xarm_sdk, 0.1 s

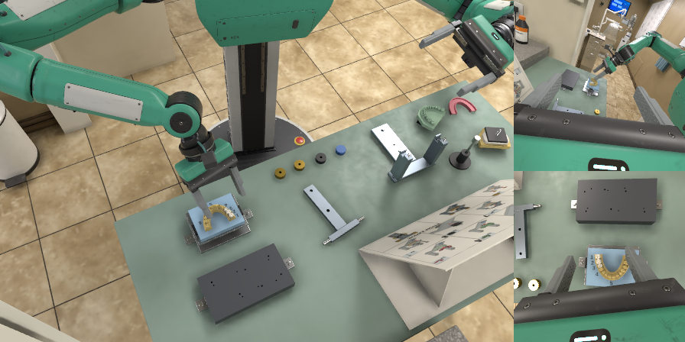R 537 -158 123, 47 25 -84, 47 -88 0, 75. L 430 294 332, 33 -94 -7, -92 -34 20, 110. Base. Camera 954 -160 899, -52 9 -85, 17 99 0
right.set_servo_cartesian([536.6, -157.8, 122.8, -179.7, -32.5, 27.9])
right.set_gripper_position(581)
left.set_servo_cartesian([430.0, 293.6, 331.8, 109.0, -77.8, 0.6])
left.set_gripper_position(850)
base.move(0.0, 0.0, 0.0)

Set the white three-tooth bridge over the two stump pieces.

right.set_servo_cartesian([537.1, -160.8, 130.7, -179.7, -32.4, 27.9])
right.set_gripper_position(811)
left.set_servo_cartesian([429.8, 293.4, 331.5, 109.3, -77.8, 0.3])
base.move(0.0, -0.1, 0.0)
